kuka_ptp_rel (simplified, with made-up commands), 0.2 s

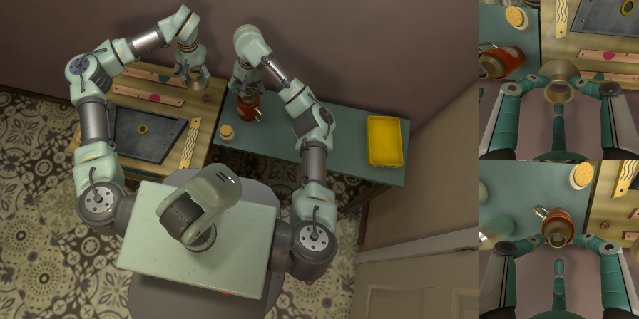R joints 67 2 -58 72 110 -140 51, 556 11 191, 1 0 -100, 49 87 1, 51, tips 0 -34 147, 29 16 147, -29 17 147. L joints 82 33 -80 87 -136 117 137, 555 186 221, 0 0 -100, -54 84 0, 39, tips 0 27 145, 24 -13 146, -23 -14 145. Torso joints 351. Base. Camera -32 -98 1238, 30 8 -95, 20 -98 -1

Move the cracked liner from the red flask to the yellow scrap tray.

R: PTP_REL {A1 0.27, A2 -0.21, A3 -0.33, A4 -0.89, A5 0.13, A6 0.35, A7 -0.56}
R: GRIP(50.8)
L: GRIP(24.0)
